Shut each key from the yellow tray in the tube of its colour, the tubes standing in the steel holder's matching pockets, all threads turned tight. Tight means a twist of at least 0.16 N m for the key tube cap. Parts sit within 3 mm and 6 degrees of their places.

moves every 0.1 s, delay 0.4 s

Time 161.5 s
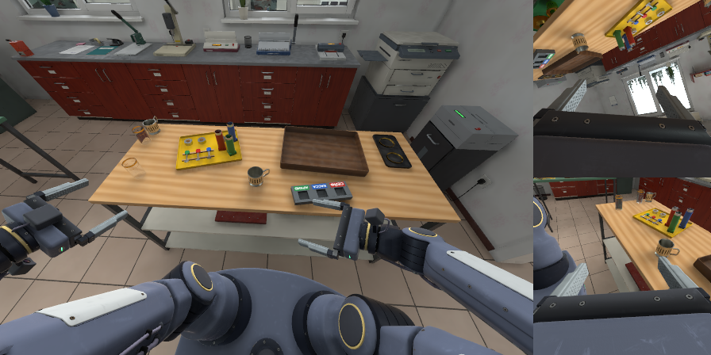C550 R527611304418536544543488590110e575536222 L402591310534538586423459548110e448533236

hold
L495503503499502507500
L488509509497505517497
L479515515495509529500
L472520519492513539495
L468523521490518544500
L468523522488521545492
L469523521486524543500
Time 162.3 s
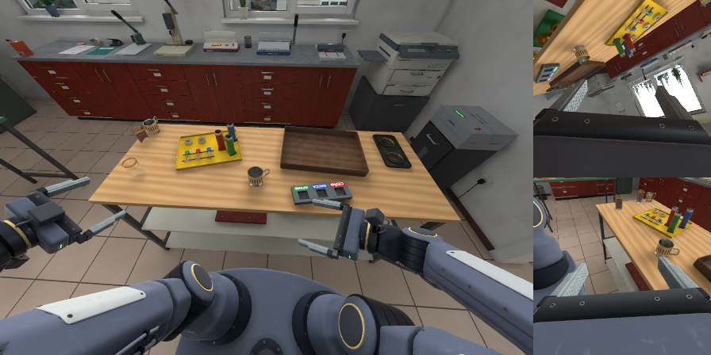C550 R527611304418536544543488590110e575536222 L399593313531545583432449553107e447533237

L470522520485525541489
L470522519482528540500
L472521518480529537486
L474520517479530534500
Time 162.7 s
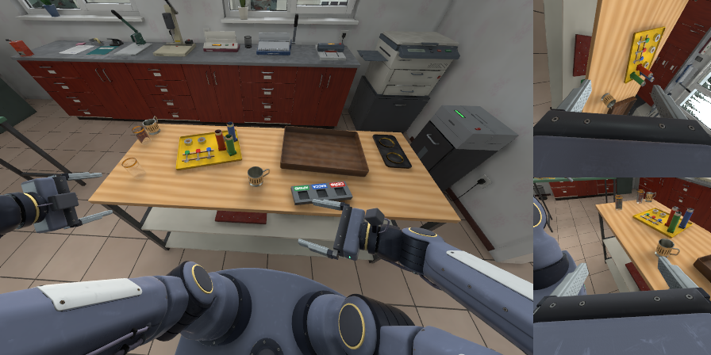C550 R527611304418536544543488590110e576536222 L387603321516571568487433573094e440532242

L476520517477531531492
L480517514479527526500
L485512510483520519500
L491506505489512511500
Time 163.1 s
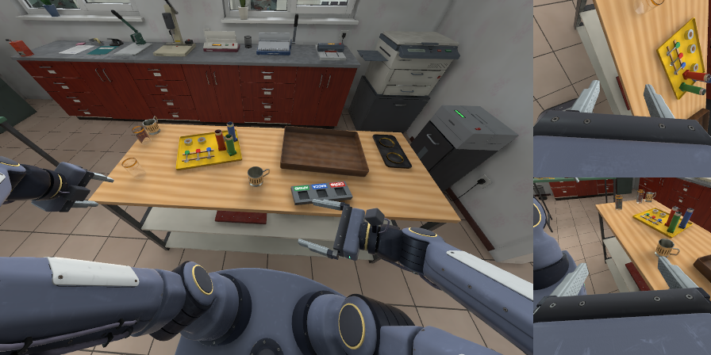C550 R527611304418536544543488590110e575536222 L375612329495589545550463579069e433532252

L496502502495506505500
hold
hold
hold
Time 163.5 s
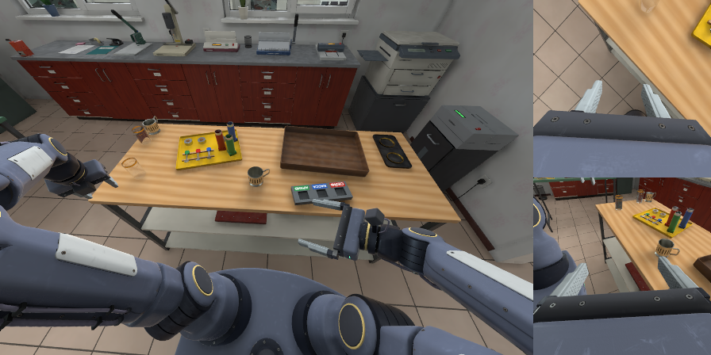C550 R527611304418536544543488590110e575536222 L367618335476594525580505559061e426533262

hold
hold
L501499499
hold
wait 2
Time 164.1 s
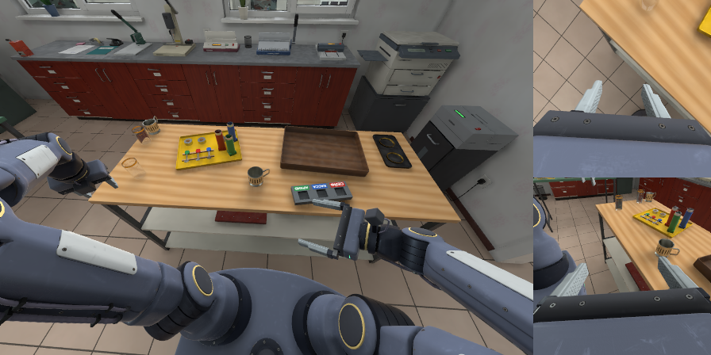C550 R527611304418536544543488590110e576536222 L366619335475594524582508557061e426534264

B500502497
B500506489
L500500499 B499513477
B499519465
B499525453
B499530443
B500536434
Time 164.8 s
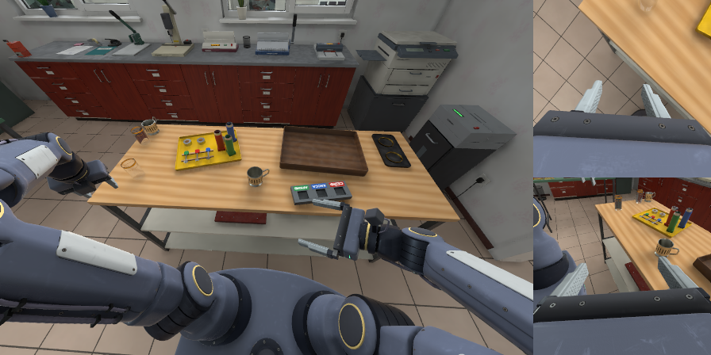C550 R527611304418536544543488590110e575536222 L366618335475594524582508557061e425534264

B500540428
B500542422
B500543419
B500545417
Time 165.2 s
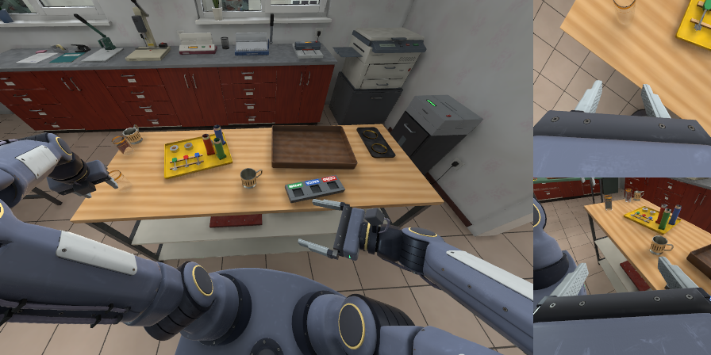C550 R527611304418536544543488590110e575536222 L366618335475594524582508557061e425534264

B500545417
B500543421
B500540426
B500537431
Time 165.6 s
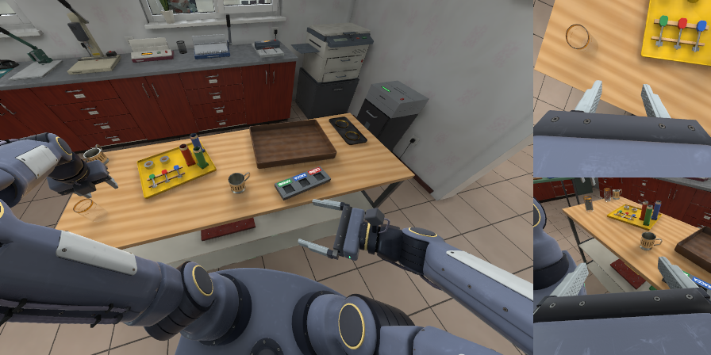C550 R527611304418536544543488590110e575536222 L366619335475594524582507557061e426534264

B499533440
B499528449
B499523458
B500516469
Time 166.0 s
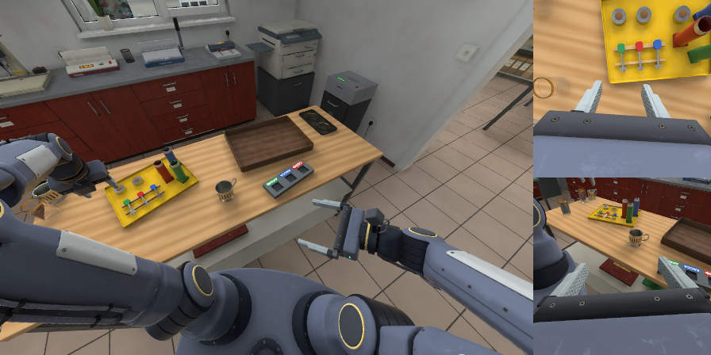C550 R527611304418536544543488590110e576536222 L367619335475594524582507557061e426534264

B500510482
hold
hold
hold
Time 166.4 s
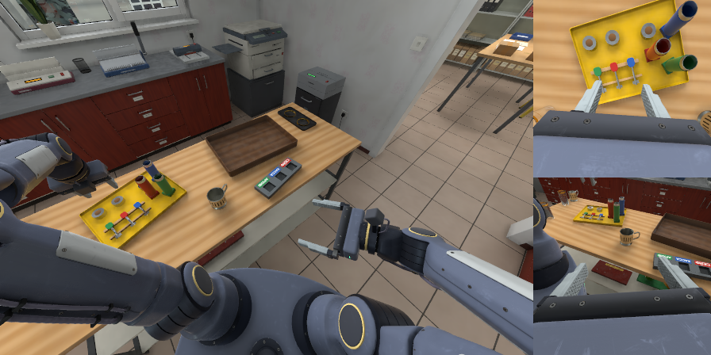C550 R527611304418536544543488590110e576536222 L367619335475594523582507557061e426534264

hold
hold
L508504511501500499500
L517510525
